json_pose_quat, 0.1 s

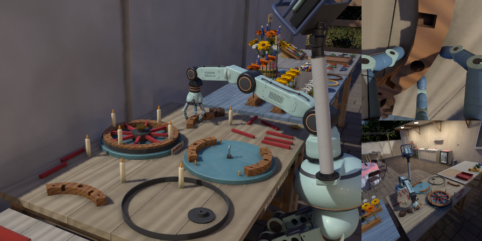R 653 -160 22, 0 1 -100, 99 -17 0, 63, tips 0 -39 147, 35 20 146, -34 20 147. Base. Camera -268 1702 753, 45 -83 -34, -88 -48 1
{"arm": {"position": [0.653, -0.160, 0.022], "rotation": [0.002, -0.764, -0.645, -0.002], "gripper": 0.063, "thumb": [0.000, -0.039, 0.147], "index": [0.035, 0.020, 0.146], "middle": [-0.034, 0.020, 0.147]}, "base": [0.000, 0.000, 0.000]}

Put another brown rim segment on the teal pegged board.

{"arm": {"gripper": 0.055, "thumb": [0.000, -0.034, 0.147], "index": [0.030, 0.018, 0.146], "middle": [-0.030, 0.018, 0.147]}}
